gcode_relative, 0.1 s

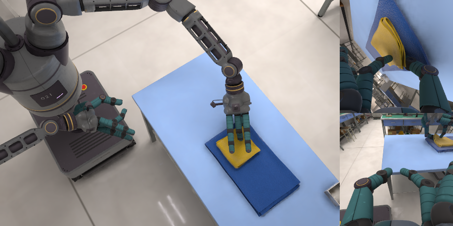R 381 256 895, 9 92 -37, 100 -9 1, 25, tips 0 -28 232, 37 164 207, 0 25 234, -37 160 211. L 812 687 843, 63 -21 -75, -56 55 -62, 24, tips 0 28 232, 37 -156 213, 0 -25 235, -37 -159 211. Camera 1093 176 2396, -34 17 -93, 54 84 -5

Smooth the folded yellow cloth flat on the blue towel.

T1 G91 G1 X0.0 Y0.0 Z0.0 A0.0 B0.0 C0.0 S24.7
T2 G91 G1 X0.0 Y0.0 Z0.0 A0.0 B0.0 C0.0 S27.0
T2 M100 (thumb) 0.0 -2.4 -0.6
T2 M100 (middle) 0.0 1.1 -0.2
